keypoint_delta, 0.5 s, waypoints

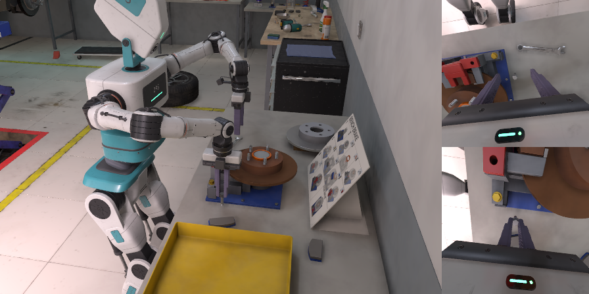R 7 840 1236, 0 100 0, 98 0 -21, 16. L 79 750 1597, 0 100 0, 19 0 98, 84. Base. Camera 909, 0 47 88, 100 0 0

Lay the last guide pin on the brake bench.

R500511500515501497484501503 L500500500 B500500500
